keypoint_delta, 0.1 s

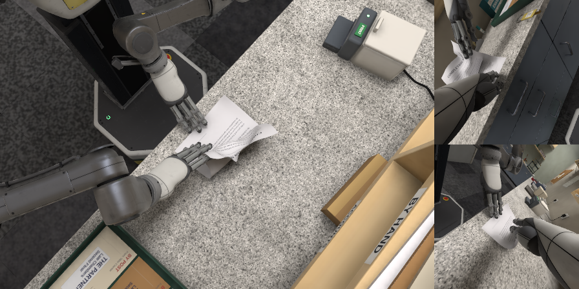R -102 867 108, 12 98 -16, 62 6 78, 38, tips 31 105 101, 28 152 109, 5 166 110, -19 157 105. L -111 955 364, 22 95 21, -44 -9 89, 39, tips 30 -105 101, 29 -155 104, 5 -165 111, -19 -156 105. Camera 953, -1 97 23, 100 1 0

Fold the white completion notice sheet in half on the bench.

R500500500503501503498500496t500500500i500503496m500500500r500499500 L501501499496499507500501499t500500501i500500500m501499496r500500500
